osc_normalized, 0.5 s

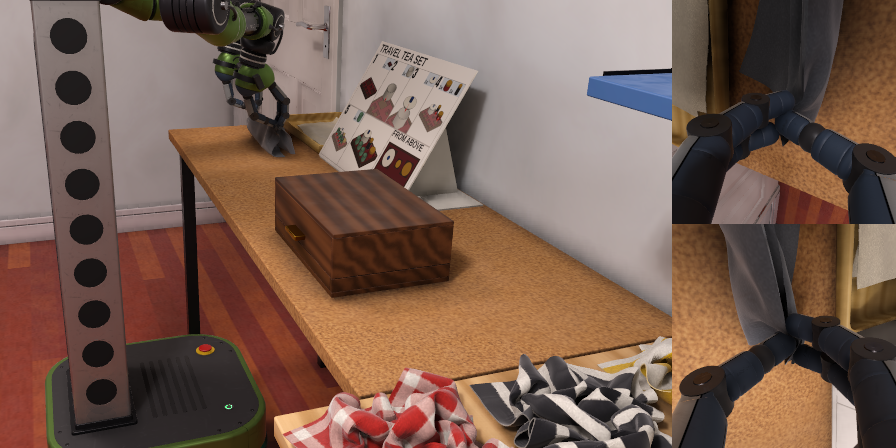R 322 89 858, 41 7 -91, 91 -1 41, 0, tips 0 -1 143, 12 9 147, -12 13 144. L 315 262 858, 41 -7 -91, -91 -2 -41, 0, tips 0 3 140, 12 -2 147, -12 -10 142. Base. Camera -164 -1586 1263, 34 87 -35, 94 -35 3

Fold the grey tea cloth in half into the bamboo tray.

[-0.062, -0.001, -0.126, -0.007, 0.128, 0.007, 1.00, 0.000, 0.000, 0.000, 0.000, 0.000, 0.000, 0.000, 0.000, 0.000, -0.108, 0.000, -0.128, -0.002, 0.126, -0.006, 1.00, 0.000, 0.000, 0.000, 0.000, 0.000, 0.000, 0.000, 0.000, 0.000, 0.000, 0.000, 0.000]
